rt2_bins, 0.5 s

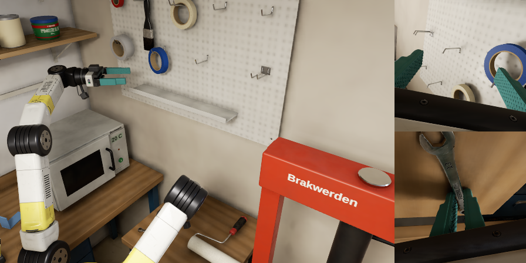R 504 84 18, -25 56 -79, -91 -41 0, 12. L 625 285 664, 63 -78 0, 78 63 0, 110. Camera -159 -658 1100, 69 51 -51, 60 -80 0

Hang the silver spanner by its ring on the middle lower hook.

0 141 135 178 126 130 109 255 128 128 128 128 128 128 0
